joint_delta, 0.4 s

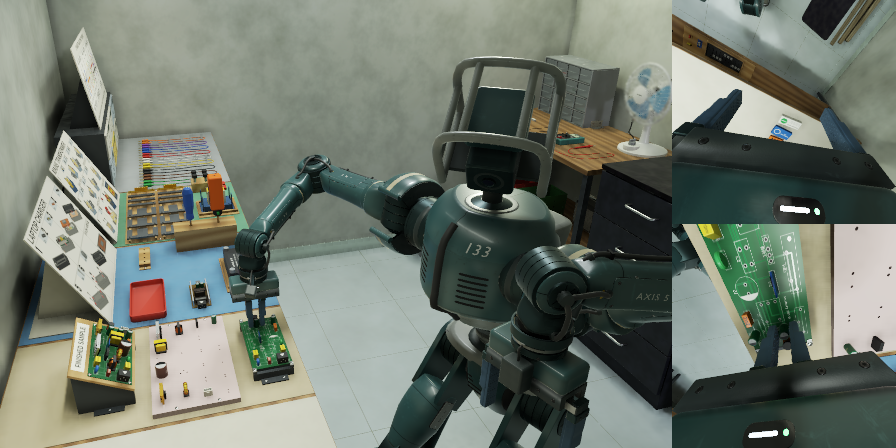R joints 102 87 -117 117 -96 76 -42, 347 -403 32, 0 0 -100, 96 -29 0, 16. L joints -4 121 25 108 125 -97 28, 350 366 317, 0 0 -100, 0 100 0, 110. Torso joints 353. Base. Camera 869 710 865, -51 -75 -43, -83 56 0

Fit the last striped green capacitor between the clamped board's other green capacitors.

R507504510504506515498510 B500500500
